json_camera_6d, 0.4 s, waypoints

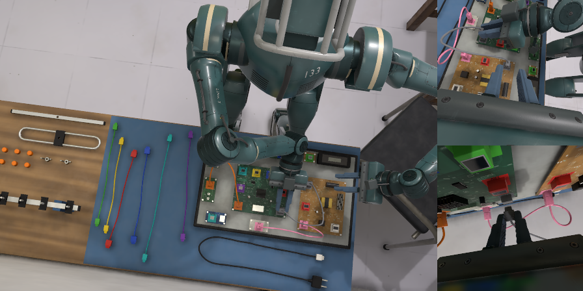R 196 189 1343, -13 94 32, 99 14 -2, 17. L 352 108 1270, -73 4 69, 14 -97 21, 26. Base. Camera 1420, 1 -21 -98
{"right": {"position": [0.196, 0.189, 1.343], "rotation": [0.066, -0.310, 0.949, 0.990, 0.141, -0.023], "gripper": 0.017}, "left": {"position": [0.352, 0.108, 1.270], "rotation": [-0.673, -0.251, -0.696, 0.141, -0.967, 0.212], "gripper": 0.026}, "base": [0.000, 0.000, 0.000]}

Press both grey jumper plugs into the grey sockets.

{"right": {"position": [0.196, 0.191, 1.356], "rotation": [0.066, -0.310, 0.949, 0.990, 0.140, -0.023], "gripper": 0.000}, "left": {"position": [0.352, 0.108, 1.270], "rotation": [-0.673, -0.251, -0.696, 0.141, -0.967, 0.212], "gripper": 0.026}, "base": [0.000, 0.000, 0.000]}
